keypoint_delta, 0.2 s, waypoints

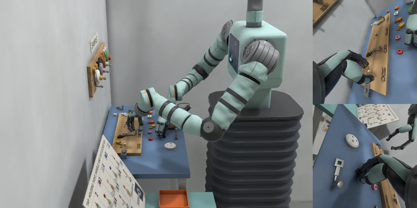R 22 783 1597, -8 99 6, -60 0 -80, 14, tips 12 26 105, 20 53 105, 5 53 105. L -95 704 1468, 0 100 -1, 72 0 -69, 31, tips 12 -17 105, 20 -61 106, 6 -61 105. Base. Camera 1639, 0 37 93, 100 1 0

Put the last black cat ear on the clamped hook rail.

R460440500492500489508500511t501504499i500498499m500499499 L500500500497500504504500499t500500500i500501499m500501500 B500500500
